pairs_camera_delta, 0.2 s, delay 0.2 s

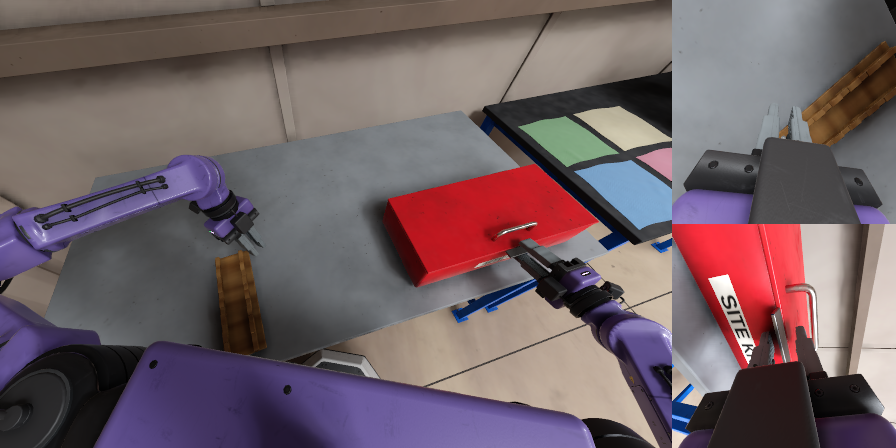R 437 62 554, -28 -62 73, -8 -75 -66, 31. L -195 55 581, 29 68 68, -52 70 -48, 16. Base. Head 9 56. Camera 601, 0 -56 -83

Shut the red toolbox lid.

R: position x=+4 y=+11 z=-9 rotation rx=+0.5 ry=+0.0 rz=+0.0 grip=+61 | L: position x=+0 y=-6 z=-9 grip=+77 | base forward=+0 left=+0 turn_left=+0.0 | head pan=+0.0 tilt=-0.1
